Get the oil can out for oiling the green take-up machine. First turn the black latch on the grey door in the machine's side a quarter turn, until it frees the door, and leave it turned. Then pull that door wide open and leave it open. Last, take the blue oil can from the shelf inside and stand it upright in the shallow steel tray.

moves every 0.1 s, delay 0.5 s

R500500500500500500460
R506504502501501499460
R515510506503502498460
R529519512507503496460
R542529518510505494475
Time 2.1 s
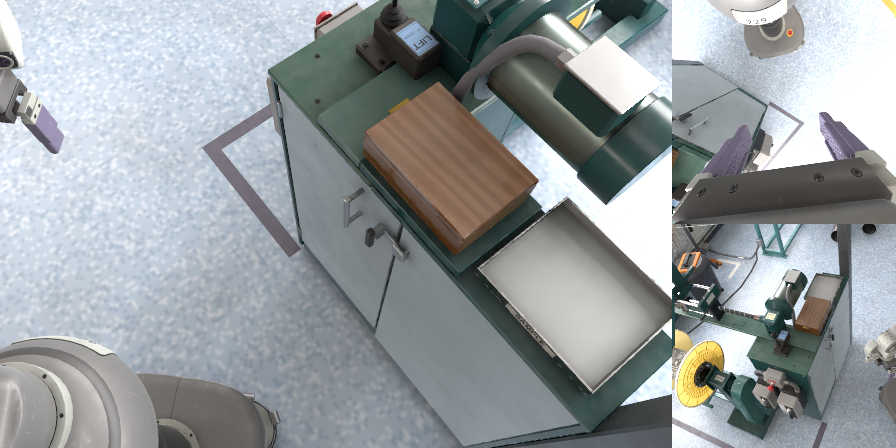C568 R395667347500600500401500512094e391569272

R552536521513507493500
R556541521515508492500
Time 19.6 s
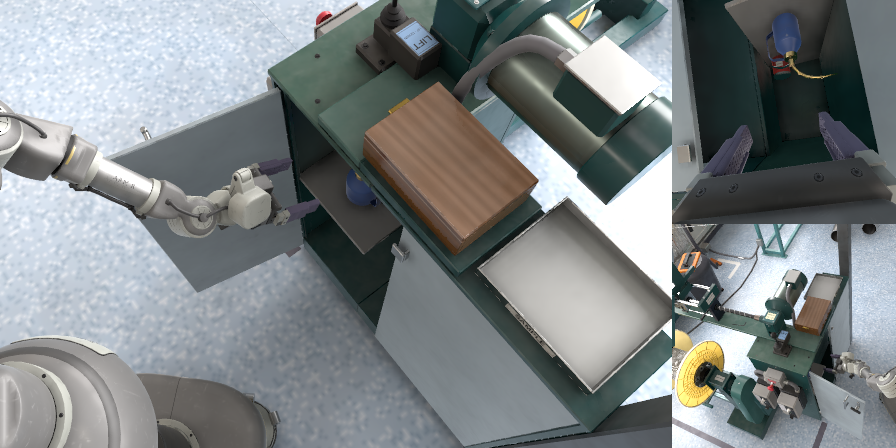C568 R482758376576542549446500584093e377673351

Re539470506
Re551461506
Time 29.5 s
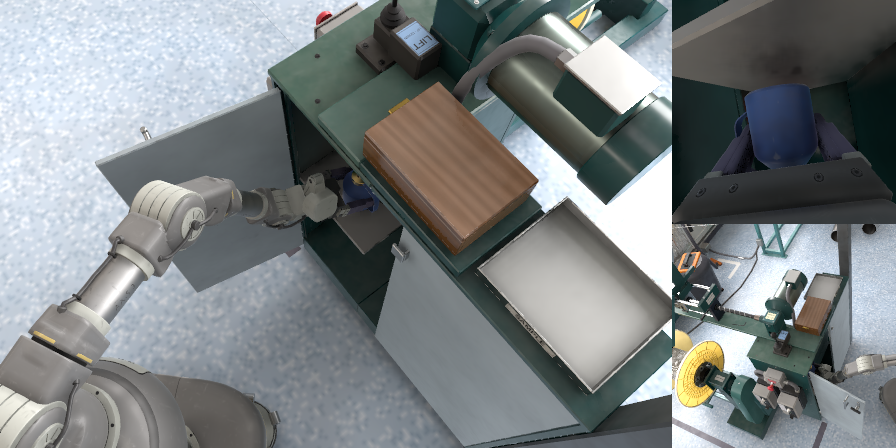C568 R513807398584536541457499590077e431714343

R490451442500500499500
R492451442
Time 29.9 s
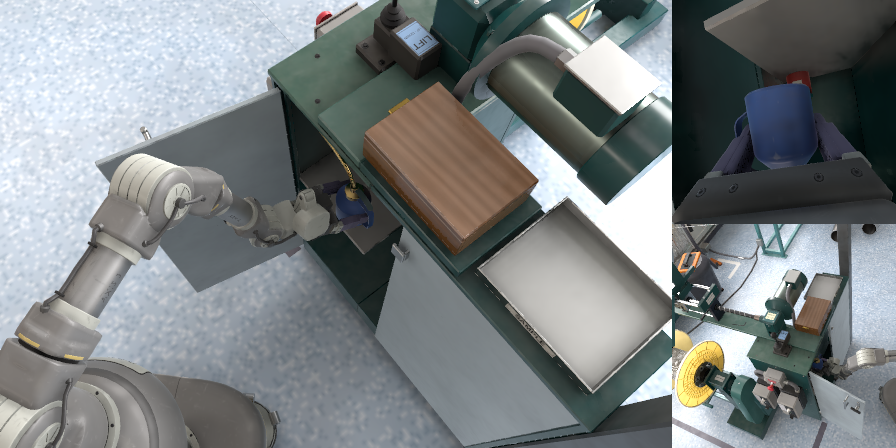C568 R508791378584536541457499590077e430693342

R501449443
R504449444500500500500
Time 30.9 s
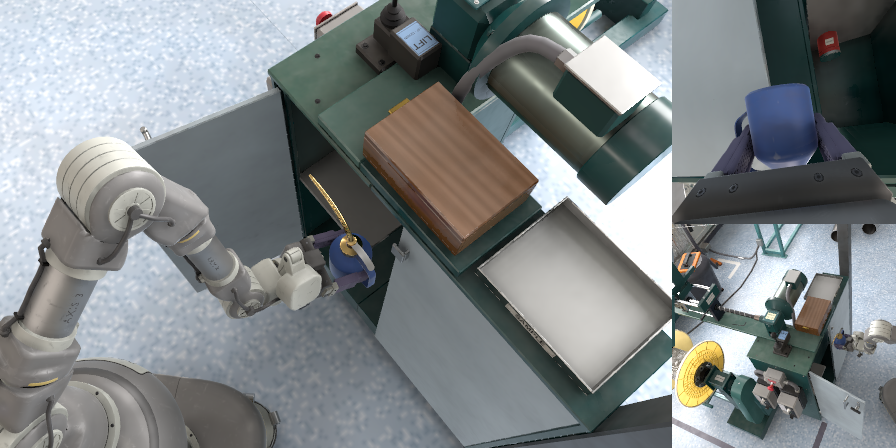C568 R508753336584536541456500590077e434651320

R539448461
R542448464
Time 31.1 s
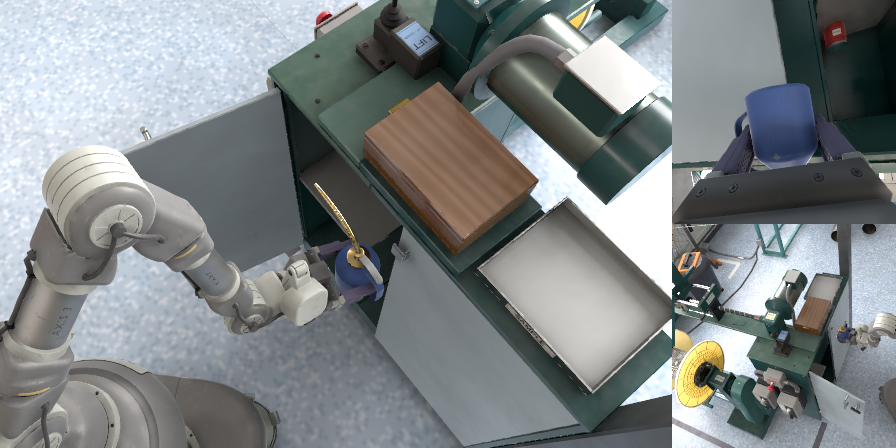C568 R513742325584536541456500590077e434644312

R546450468
R549451471
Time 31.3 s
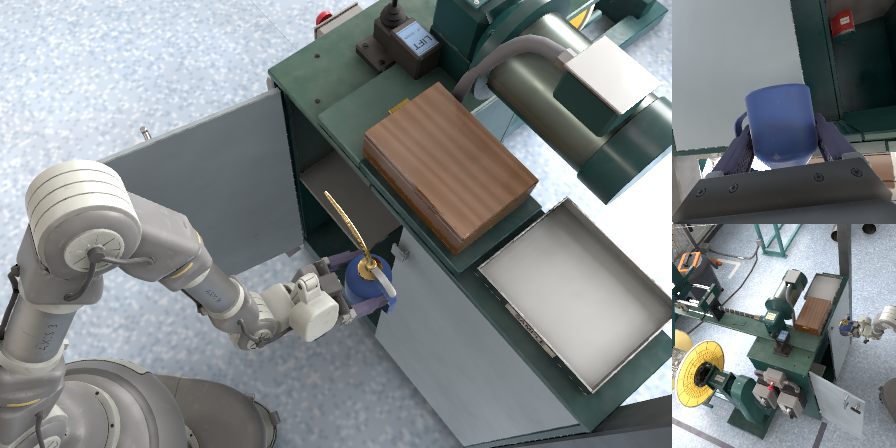C568 R518734318584536541456500590077e433638303

R554454476
R558457481
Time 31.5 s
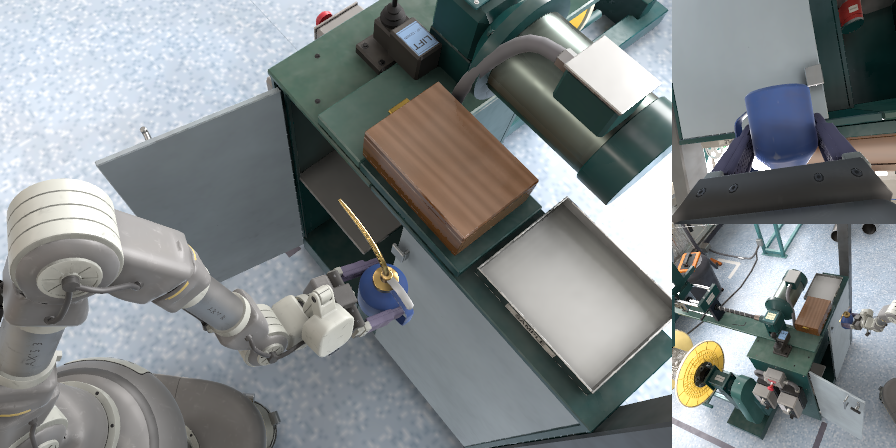C568 R523728313584536541456500590077e432633296

R562461489
R565467495
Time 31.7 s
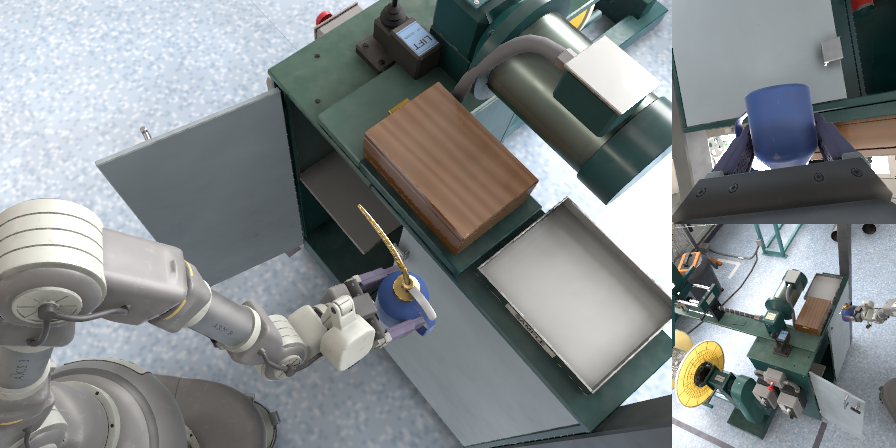C568 R530720308583537541456500590077e431630290

R568475504
R570484510e541531503
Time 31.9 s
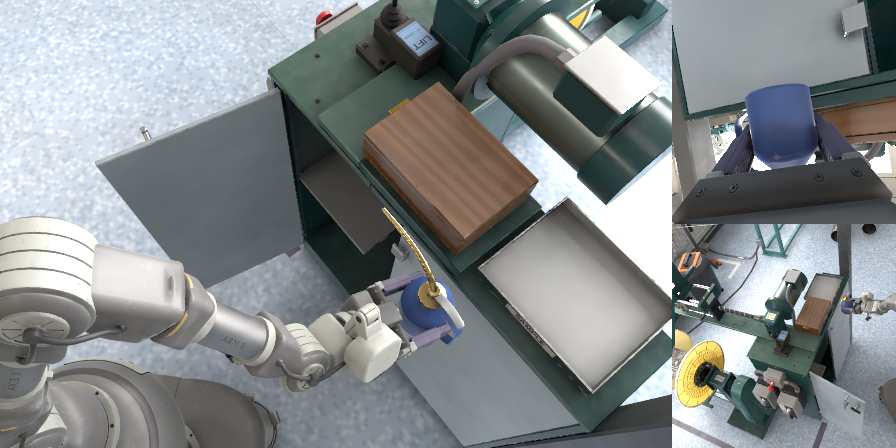C568 R541711303583537541456500590077e432629285

R570495517
R567505522
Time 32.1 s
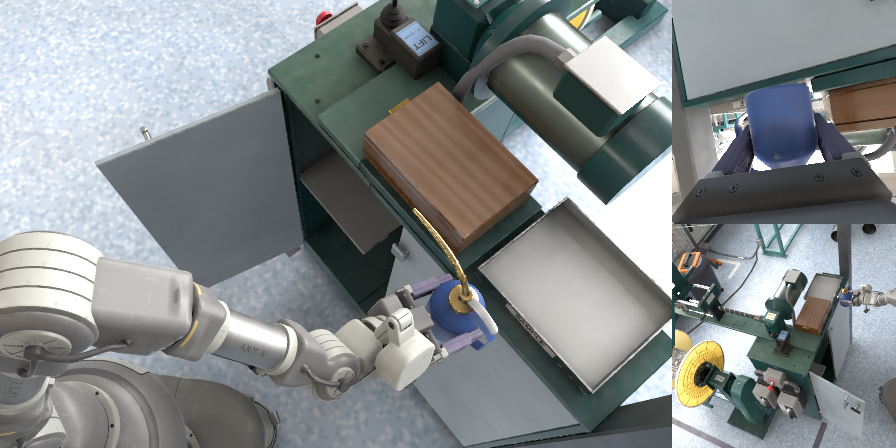C568 R548706301584537541456500590077e435630283

R556511522
R542513519
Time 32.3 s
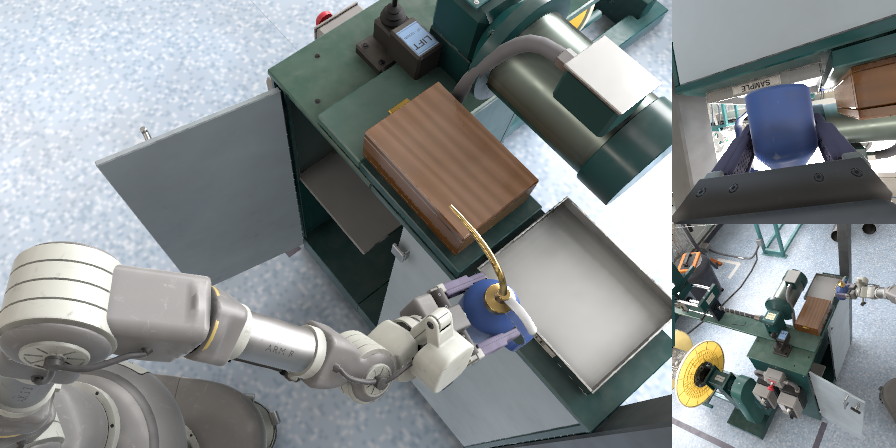C568 R559701301584537541456500590077e440633282

R525509513
hold
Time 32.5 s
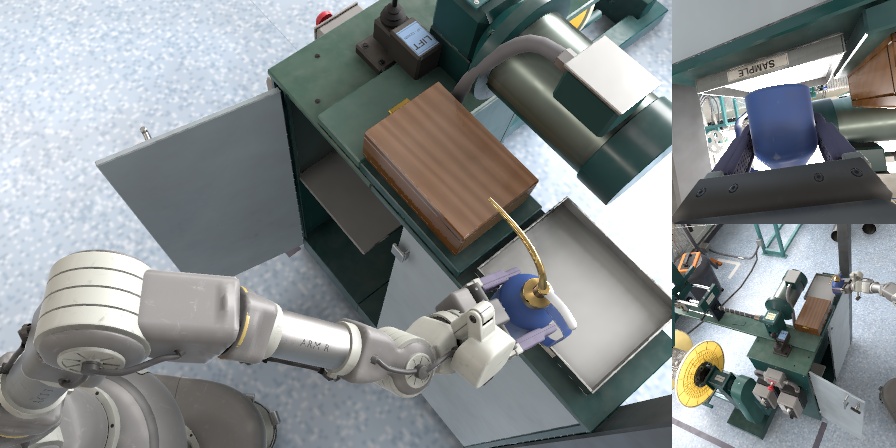C568 R571700303584537541456500590077e447638282

R503502504
hold
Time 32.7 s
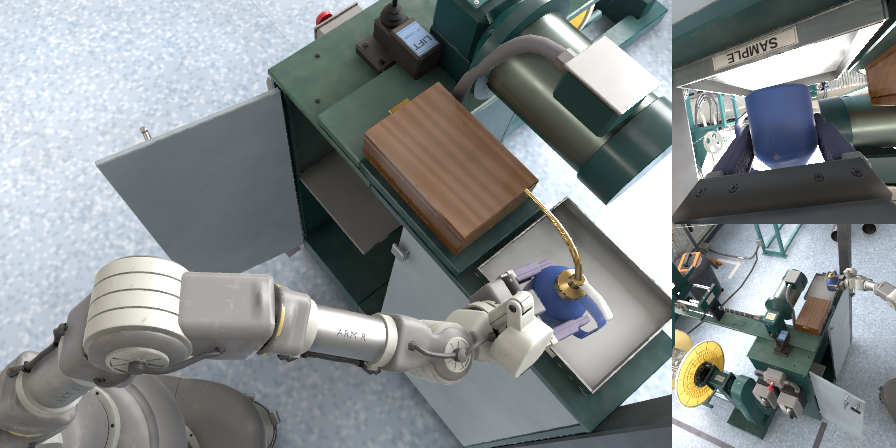C568 R584702307584537540456500590077e455646283

hold
hold
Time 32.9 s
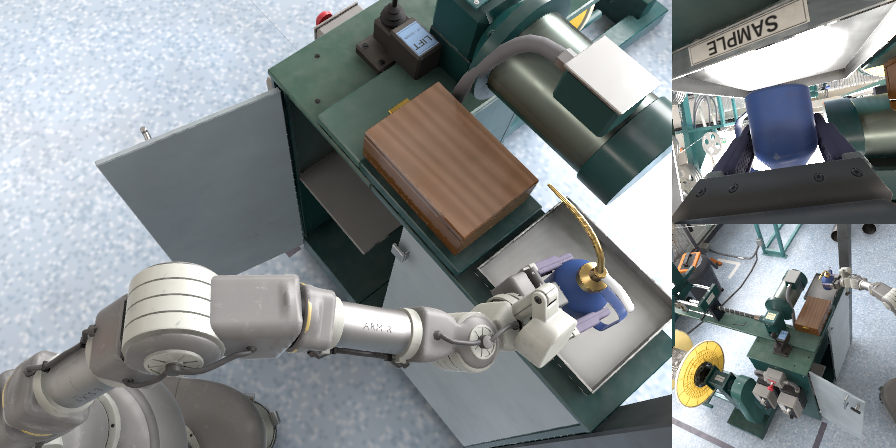C568 R587703309584536540456500590077e459651283

hold
R499512500
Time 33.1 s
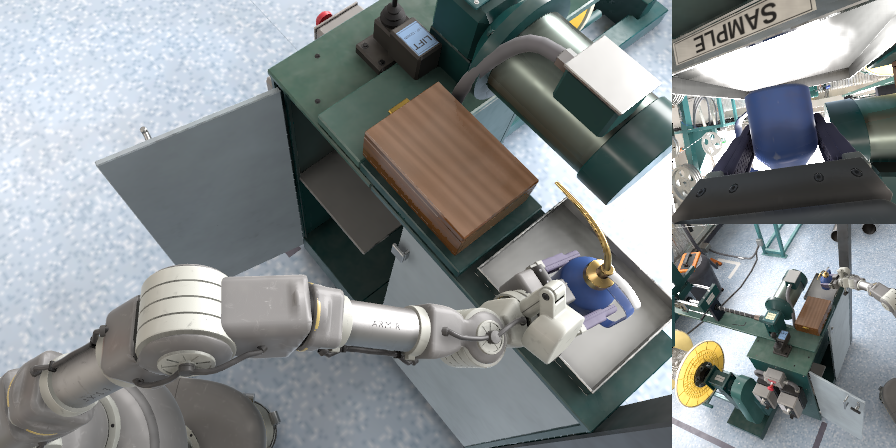C568 R588703309584536541457500590077e460652284

R499524500
R500528500
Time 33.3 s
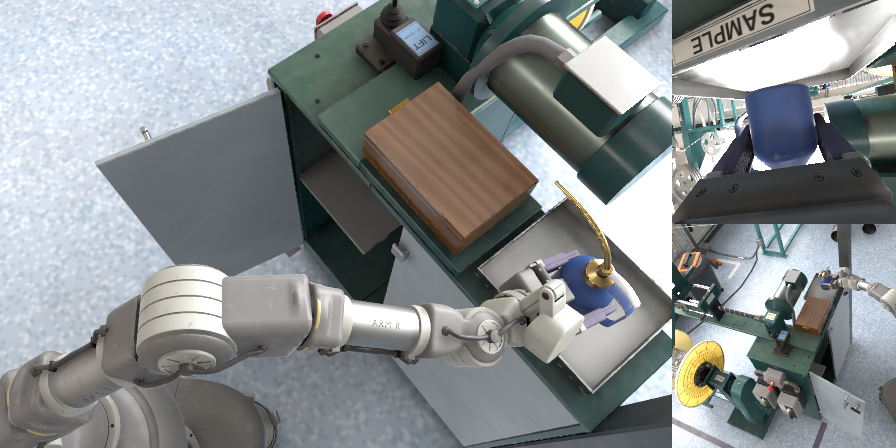C568 R588704310584536541456500590077e460652284

R500521500
R499512500
R499507500500500500511
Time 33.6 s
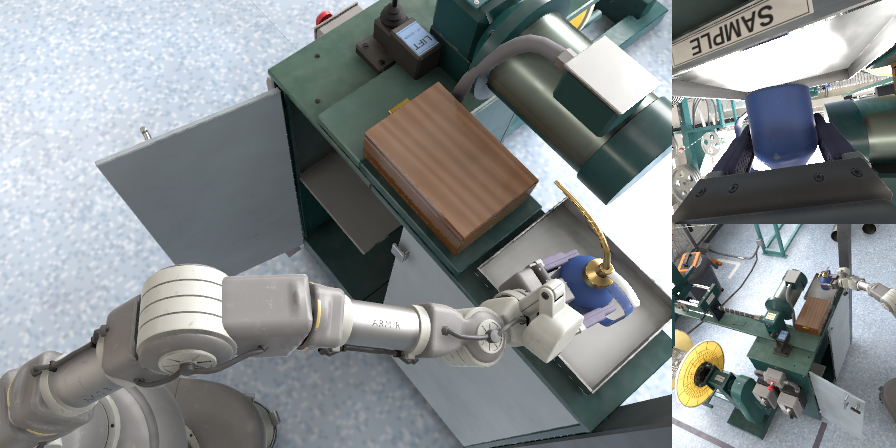C568 R588704310584536541456500590077e460652284

R499505500
R500503500
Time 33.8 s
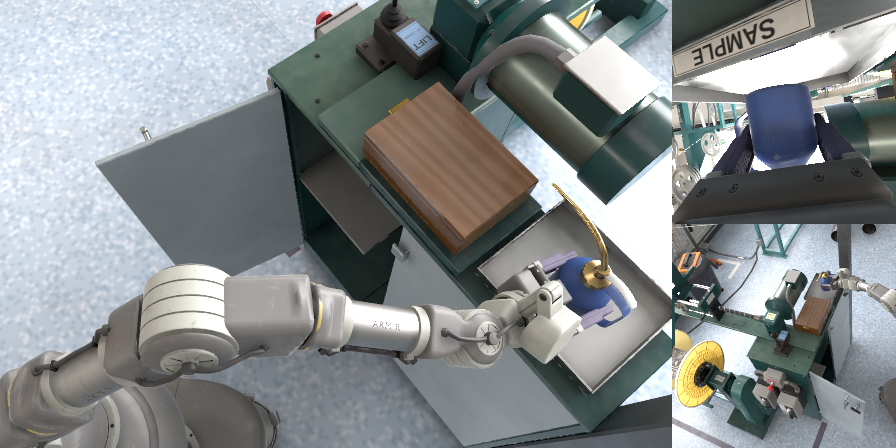C568 R588710310584536541456500590077e461654285

R500503500
hold
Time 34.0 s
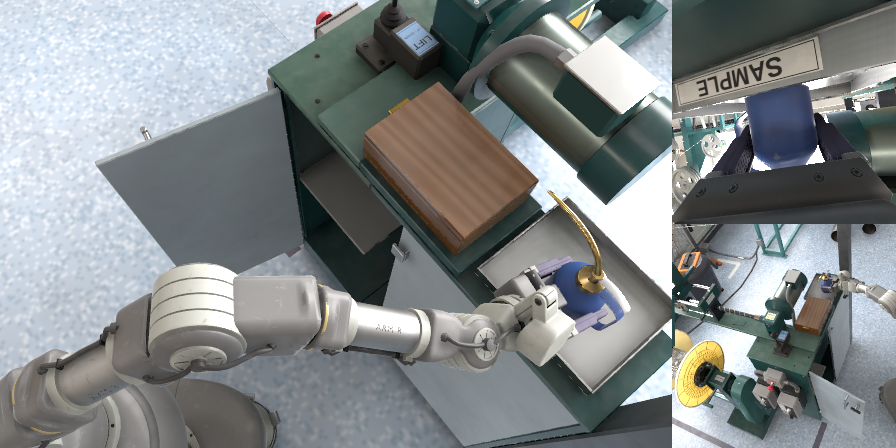C568 R588712310584536541456500590077e462656285

hold
hold
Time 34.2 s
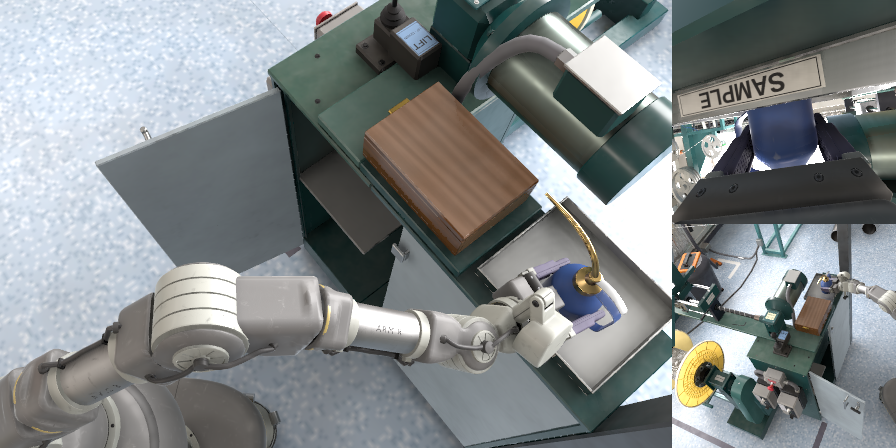C568 R588713310584536541456500590077e462656285

hold
hold
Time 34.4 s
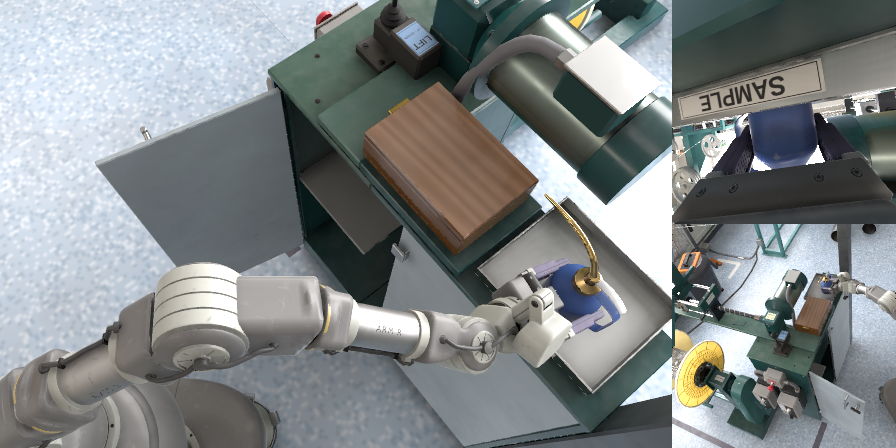C568 R588714310584536541456500590088e463656286

R489498494
R477496489
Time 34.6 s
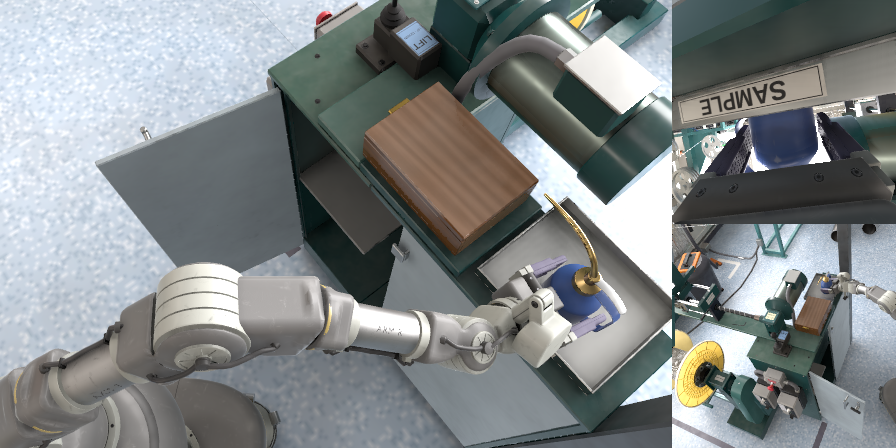C568 R588714310584536541456500590088e463656286

R459492480
R447488475
R439484470
R437480470
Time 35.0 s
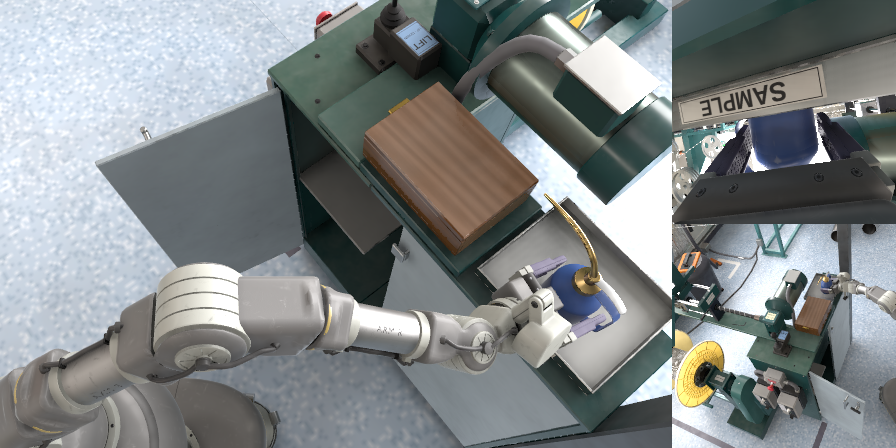C568 R588714310584536541456500590088e462656286

R446480474e461463489
R458483480
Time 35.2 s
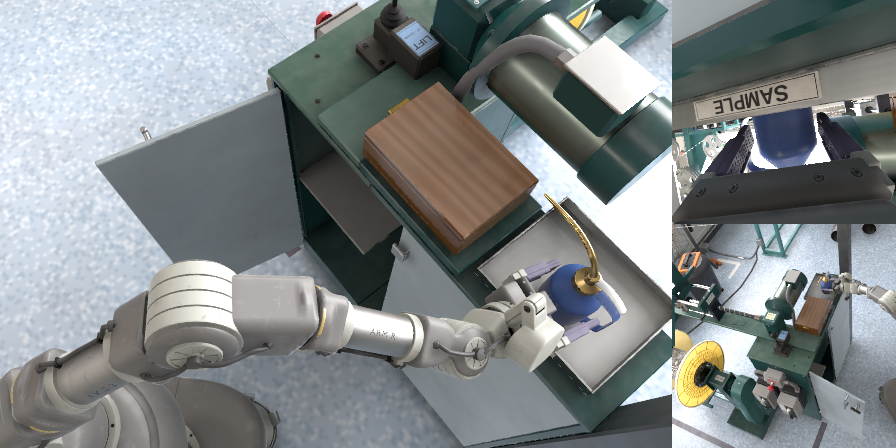C568 R580713306584536541456500590088e459651286

R474489488
hold
